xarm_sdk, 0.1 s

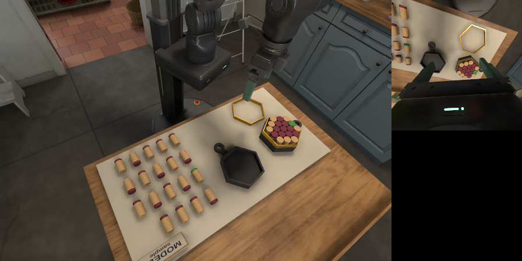R 440 -234 226, 0 0 -100, -3 100 0, 110. Base. Camera 565 -695 632, -32 45 -83, 77 63 4
arm.set_servo_cartesian([439.6, -233.9, 225.7, 179.9, -0.1, -178.3])
arm.set_gripper_position(850)
base.move(0.0, 0.0, 0.0)

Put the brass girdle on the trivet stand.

arm.set_servo_cartesian([431.1, -235.0, 191.8, 179.8, -0.2, -176.8])
arm.set_gripper_position(541)
